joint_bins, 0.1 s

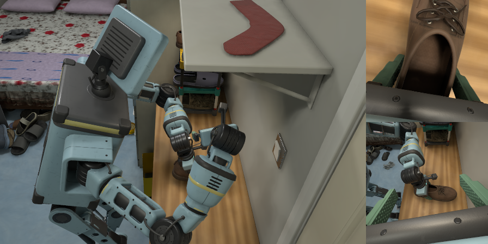R joints 98 53 -33 101 -56 91 -36, 444 -215 446, 5 81 -58, 99 3 12, 110. L joints 93 7 -92 100 50 -87 85, 452 -60 53, 36 -7 -93, -16 -99 1, 78. Torso joints 450. Base. Camera 169 -976 1152, 17 75 -64, 98 -18 5

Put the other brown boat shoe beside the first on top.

127 128 128 128 128 128 128 255 133 131 135 135 135 121 128 162 129 128 128 128
